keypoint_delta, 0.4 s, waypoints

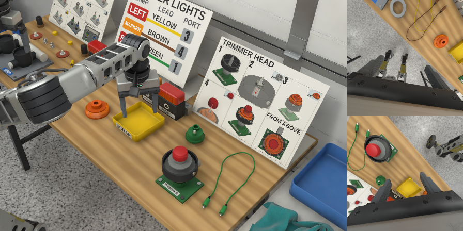R -96 730 838, -1 100 0, -97 0 -22, 76. L -536 685 1110, 0 100 0, 97 0 -26, 110. Camera 981, 0 67 75, 100 0 0

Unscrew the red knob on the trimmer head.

R549517472488499435512500562 L500500500
